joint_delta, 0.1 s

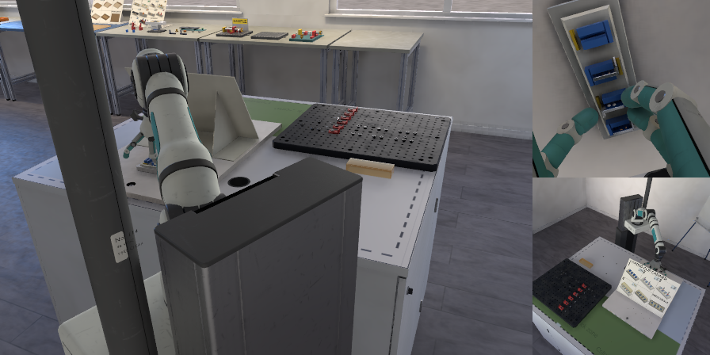R joints 24 56 53 -6 65 111, 723 -321 41, 5 -13 -99, -69 -73 6, 150, tips 0 -118 127, 13 -4 147, 8 11 147, -69 95 130, -29 -10 146. Torso joints 713. Base. Camera -456 327 624, 66 -60 -45, -68 -73 -4

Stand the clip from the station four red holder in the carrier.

R500494494501512499501t500500500i500500500m500500500r500500499l500500500 B500500500
